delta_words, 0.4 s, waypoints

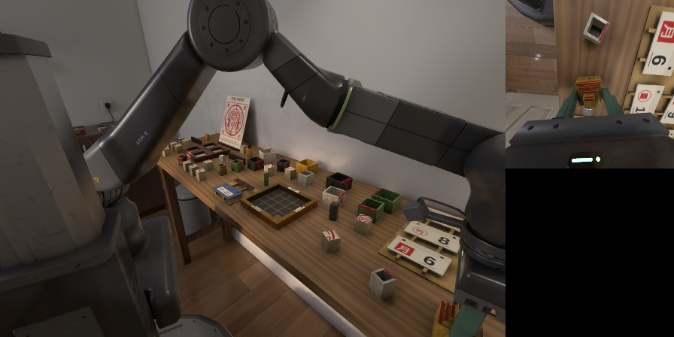R 279 348 220, 0 100 0, 66 0 75, 48. Base. Camera 396, -2 41 91, 100 6 0

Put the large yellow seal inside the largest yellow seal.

R left 1 up 39 away 10 cw 2 close 10 B500500500
